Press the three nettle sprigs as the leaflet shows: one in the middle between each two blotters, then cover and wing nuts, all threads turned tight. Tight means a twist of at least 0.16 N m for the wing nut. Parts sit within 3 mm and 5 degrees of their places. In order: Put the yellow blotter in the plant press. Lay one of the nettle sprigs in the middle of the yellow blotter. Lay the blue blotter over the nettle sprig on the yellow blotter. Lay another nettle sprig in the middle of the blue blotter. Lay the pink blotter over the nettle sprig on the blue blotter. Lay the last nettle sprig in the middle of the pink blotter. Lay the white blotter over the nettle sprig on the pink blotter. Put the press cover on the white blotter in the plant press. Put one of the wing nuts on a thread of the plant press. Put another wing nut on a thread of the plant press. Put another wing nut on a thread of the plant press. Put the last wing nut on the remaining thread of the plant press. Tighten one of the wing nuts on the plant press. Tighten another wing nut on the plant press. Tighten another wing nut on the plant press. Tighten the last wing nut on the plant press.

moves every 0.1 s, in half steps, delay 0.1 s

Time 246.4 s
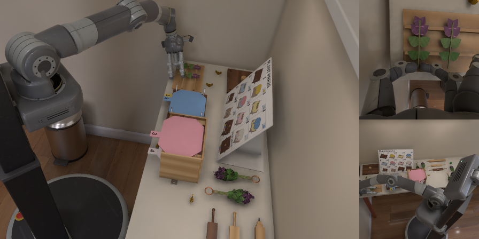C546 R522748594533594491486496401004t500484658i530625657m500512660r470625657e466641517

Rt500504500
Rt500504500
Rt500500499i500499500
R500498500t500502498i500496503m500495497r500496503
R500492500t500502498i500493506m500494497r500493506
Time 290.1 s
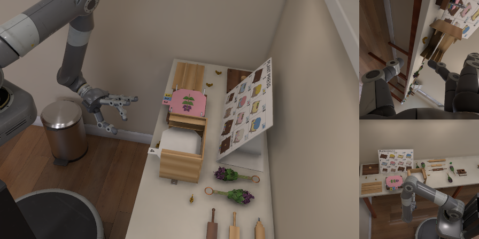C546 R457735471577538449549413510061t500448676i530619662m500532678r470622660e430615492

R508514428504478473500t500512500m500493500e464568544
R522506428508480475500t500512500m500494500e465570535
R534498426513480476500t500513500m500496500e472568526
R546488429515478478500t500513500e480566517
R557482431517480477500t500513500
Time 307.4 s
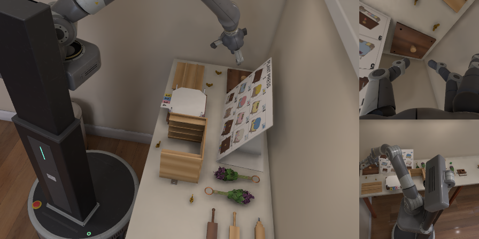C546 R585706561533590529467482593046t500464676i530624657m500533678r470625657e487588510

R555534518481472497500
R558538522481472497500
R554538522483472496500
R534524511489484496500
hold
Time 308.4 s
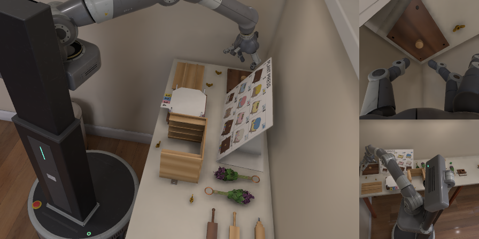C546 R601717567527594520440500580046t500464676i530624657m500533678r470625657e497614519

R500500502
R500502502
hold
hold
hold
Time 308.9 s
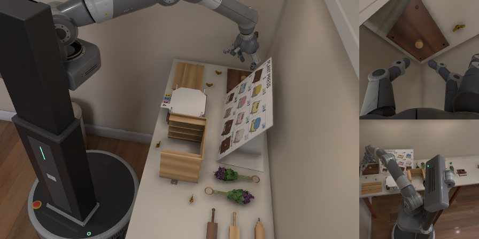C546 R601717567528594520440500580046t500464676i530624657m500533678r470625657e497614519

R502536502
R505574503
R505588505
R505574505
R500554502
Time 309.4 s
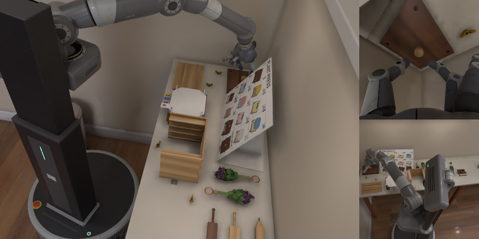C546 R602732568527594520440500580046t500464676i530624657m500533678r470625657e499624521

R500536500
R500530500
R500528500
R500518500
hold
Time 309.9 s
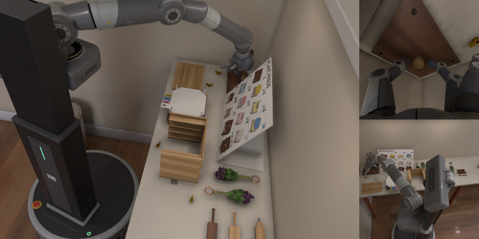C546 R602741568527594520440500580046t500464676i530624657m500533678r470625657e501633521

hold
hold
Rt500505500m500496500
hold
Rt500505500m500495500
Rt500505500m500496500
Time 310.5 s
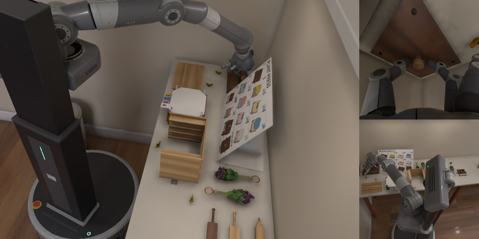C546 R602742568528594520440500580041t500467676i530624657m500531678r470625657e501634521

Rt500505500m500496500
Rt500505500m500496500
Rt500505500m500496500
Rt500501500m500496500
Rm500496501
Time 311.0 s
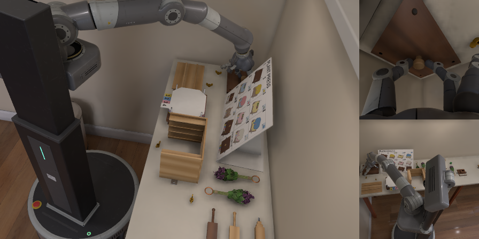C546 R603742568528594520440500580029t500473676i530624657m500525678r470625657e501634521

Rt500501500m500501500
Rt500510497i500498501m500488496r500497503
Rt500519494i500495504m500476490r500493506
Rt500524490i500493506m500467484r500493506
Ri500492506r500492506
R498496500t500523491i500492506m500466485r500492506
R500486500i500492506r500492506
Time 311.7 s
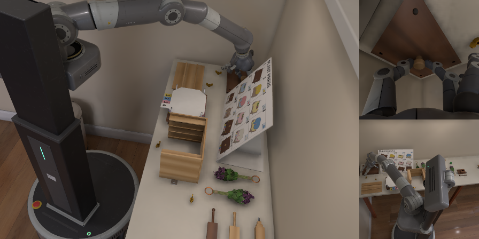C546 R602742568528594520440500580023t500476675i530618663m500522677r470618663e501634521

R500474500i500492505r500492505
R500456500i500492505m500466484r500492505
R498440498t500522491i500492505r500492505
R500426498i500492505r500492505
R500420498i500492505r500492505e489448506
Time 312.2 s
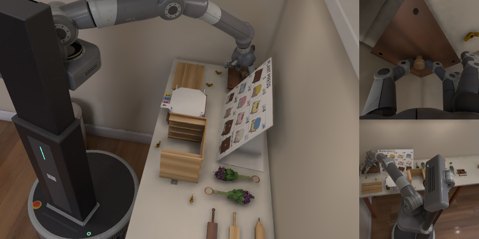C546 R602733568528594521440500580023t500477675i530606671m500523678r470606671e500626521

R500418500500500502500e488452504
R494422503500498500500
R468436501498488498500
R436448501497476494500
R418450504497470492500
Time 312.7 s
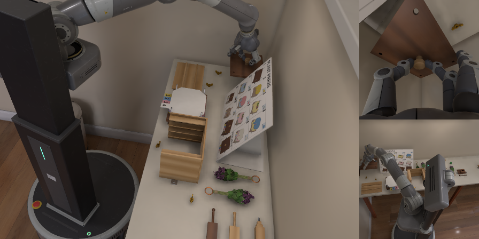C546 R601714568528594521439501579023t500477675i530598675m500523678r470598676e496609520

R411450503497470494500
R409452501497472494500
R407456498495474495500r500501499
R404460494495478497500
R402466490498484498500
